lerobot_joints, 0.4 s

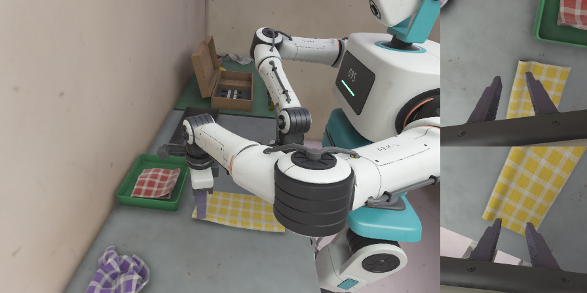R joints 96 -8 -108 102 92 -70 92, 279 95 79, 0 0 -100, 30 -95 0, 45. L joints 91 35 -105 91 -89 74 73, 494 165 79, 0 -2 -100, 29 -96 2, 45. Torso joints 387. Base. Camera 408 623 624, 7 -81 -58, -99 -12 4
{"right_j1.pos": 96.2, "right_j2.pos": -8.0, "right_j3.pos": -108.0, "right_j4.pos": 102.4, "right_j5.pos": 92.3, "right_j6.pos": -70.0, "right_j7.pos": 91.7, "right_grip.pos": 36, "left_j1.pos": 91.3, "left_j2.pos": 34.7, "left_j3.pos": -105.2, "left_j4.pos": 91.3, "left_j5.pos": -88.7, "left_j6.pos": 74.3, "left_j7.pos": 73.1, "left_grip.pos": 36, "t1.pos": 387.4, "forward.pos": 0.0, "left.pos": 0.0, "turn_left.pos": 0.0}

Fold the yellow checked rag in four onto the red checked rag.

{"right_j1.pos": 98.3, "right_j2.pos": -1.3, "right_j3.pos": -109.1, "right_j4.pos": 106.9, "right_j5.pos": 92.9, "right_j6.pos": -69.3, "right_j7.pos": 73.0, "right_grip.pos": 40, "left_j1.pos": 92.5, "left_j2.pos": 37.4, "left_j3.pos": -105.6, "left_j4.pos": 96.5, "left_j5.pos": -89.3, "left_j6.pos": 75.8, "left_j7.pos": 92.0, "left_grip.pos": 40, "t1.pos": 384.3, "forward.pos": -0.2, "left.pos": 0.0, "turn_left.pos": 0.0}
